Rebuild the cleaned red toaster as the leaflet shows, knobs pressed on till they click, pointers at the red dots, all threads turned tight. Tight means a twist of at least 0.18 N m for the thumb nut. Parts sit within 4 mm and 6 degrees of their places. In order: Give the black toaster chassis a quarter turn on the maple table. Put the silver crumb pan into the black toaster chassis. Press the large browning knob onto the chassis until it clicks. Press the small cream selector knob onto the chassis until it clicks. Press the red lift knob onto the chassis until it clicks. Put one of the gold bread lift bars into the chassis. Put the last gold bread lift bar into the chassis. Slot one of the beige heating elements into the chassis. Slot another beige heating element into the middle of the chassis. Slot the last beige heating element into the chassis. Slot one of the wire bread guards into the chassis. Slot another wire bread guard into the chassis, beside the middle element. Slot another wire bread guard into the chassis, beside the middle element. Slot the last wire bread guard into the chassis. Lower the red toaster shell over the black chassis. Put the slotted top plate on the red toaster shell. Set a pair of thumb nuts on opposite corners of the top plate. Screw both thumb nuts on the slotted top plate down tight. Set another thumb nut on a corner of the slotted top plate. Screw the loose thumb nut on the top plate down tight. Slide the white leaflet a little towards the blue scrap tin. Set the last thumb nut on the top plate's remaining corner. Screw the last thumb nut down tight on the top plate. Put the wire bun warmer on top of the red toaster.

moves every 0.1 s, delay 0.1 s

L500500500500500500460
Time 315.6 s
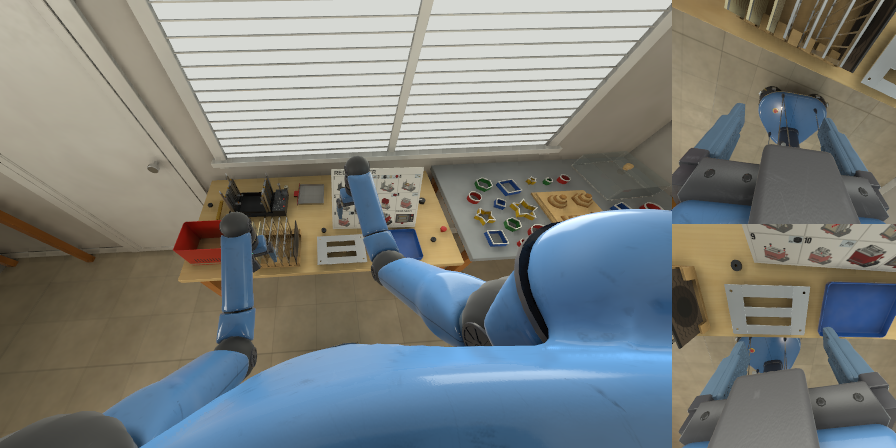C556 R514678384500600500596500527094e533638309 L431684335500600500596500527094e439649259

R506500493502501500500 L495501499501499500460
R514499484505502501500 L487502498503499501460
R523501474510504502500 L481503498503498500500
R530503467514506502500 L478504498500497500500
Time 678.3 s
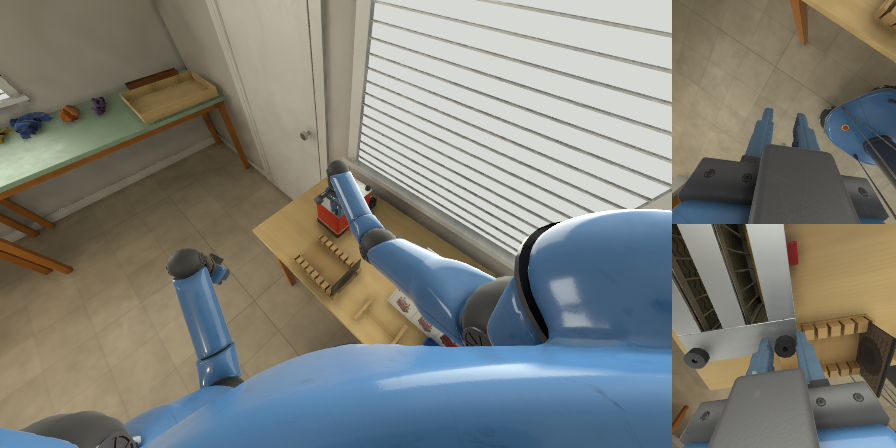C556 R500692395500600500590500456030e526628319 L401681323488595527590522463028e438653239

R500500500500445500500
R500500500500446500500
R500499500500446500500
R501499500500446500500
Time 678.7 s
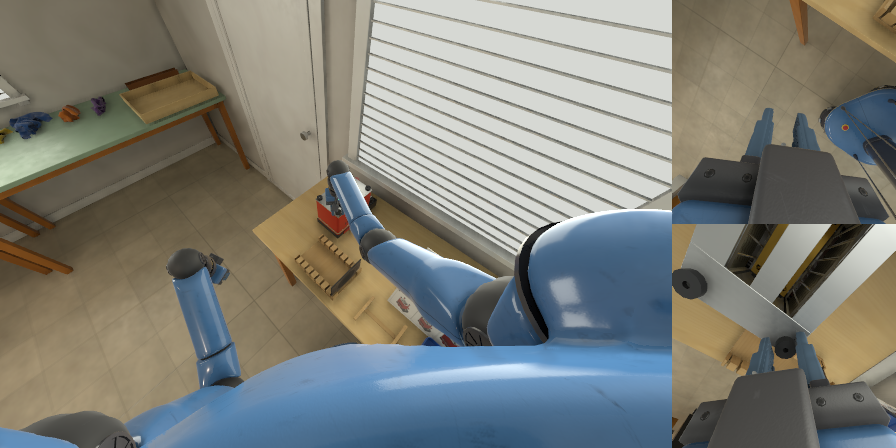C556 R500691395500600500593500537030e526628319 L401681323488595527590522463028e438653239

R501500499500446499500
R500500499500446499500
R499500500500445500500
R500499500500445500500
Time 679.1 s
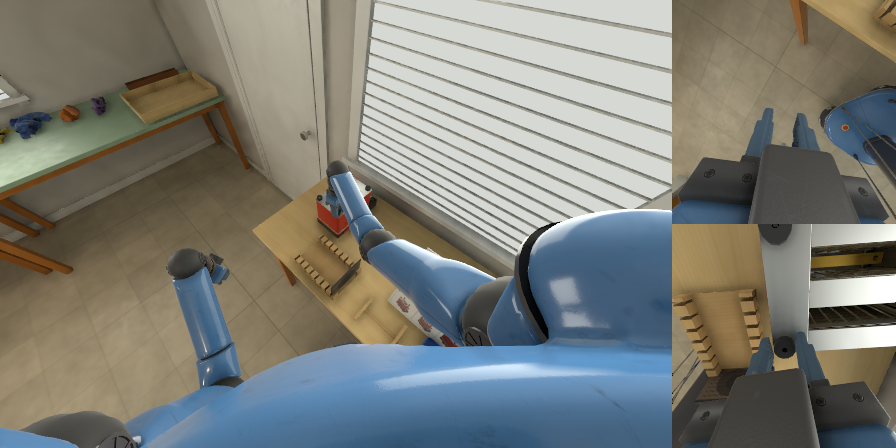C556 R500692395500600500544500590030e525628319 L401681323488595527590522463028e438653239

R500499500500446500500
R500500500500446500500
R500500500500446500500
R500500500500446500500
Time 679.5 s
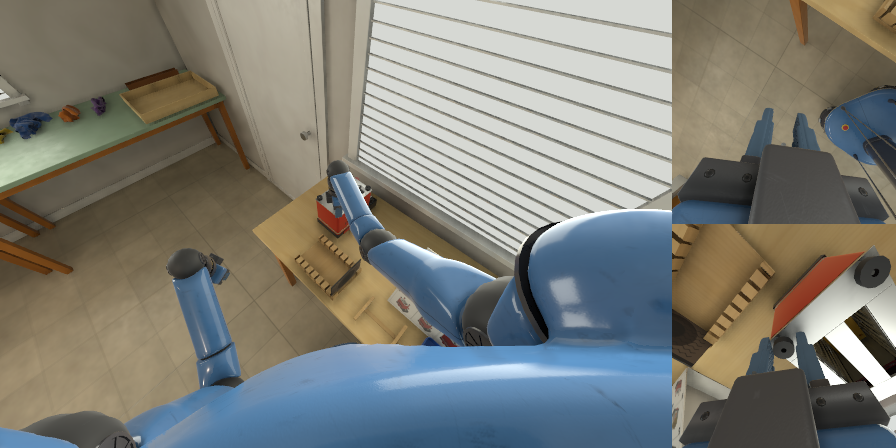C556 R500692395500600500463500593030e526628319 L401681323488595527590522463028e438653239

R500500500500446500500
R500499499500446500500
R500499499500450500500
R500500500500469500500
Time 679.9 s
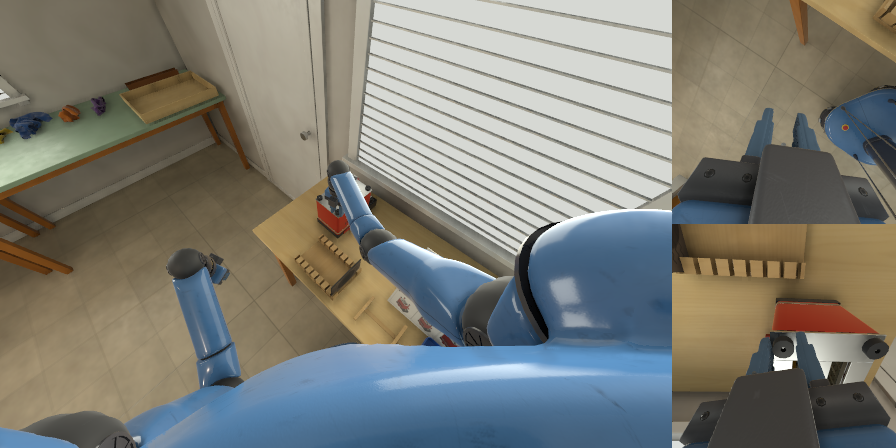C556 R500691395500600500405500532030e526628319 L401681323488595527590522463028e438653239

R500500500500489500500
hold
R500500500500501500469
hold
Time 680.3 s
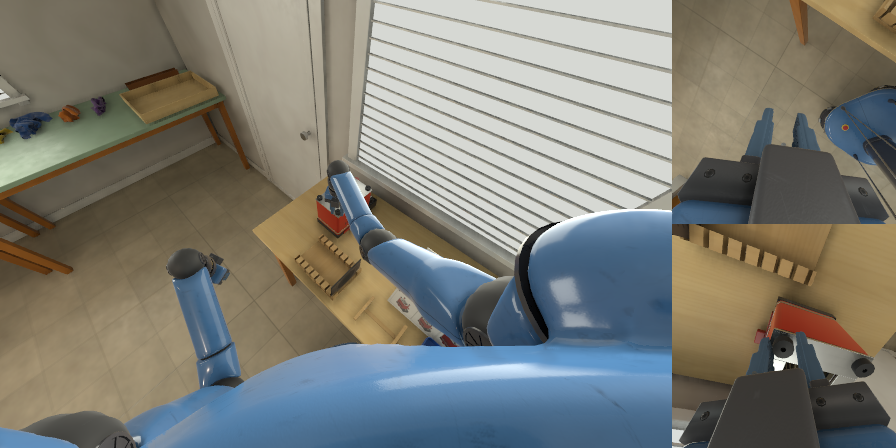C556 R500692395500600500404500528030e526628319 L401681323488595527590522463028e438653239

R500499500500500500500
hold
hold
hold
R499500500
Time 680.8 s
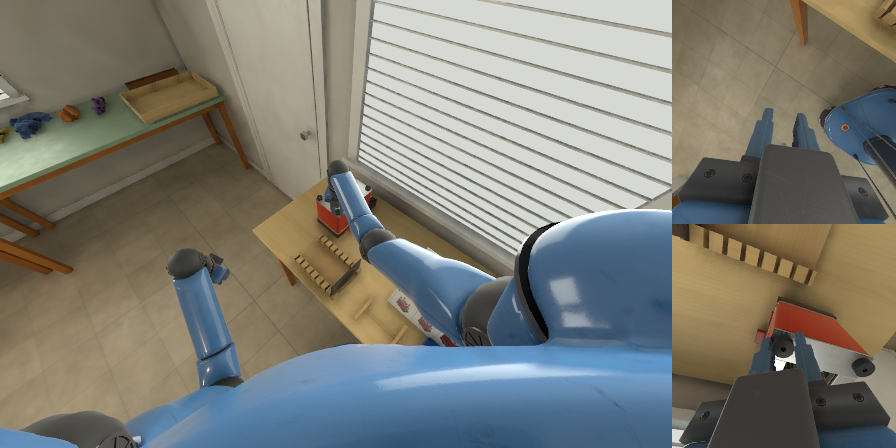C556 R500691395500600500404500528024e525628320 L401681323488595527590522463028e438653239

hold
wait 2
R499500500500523500500
R499500500500547500500
R499500500500554500500
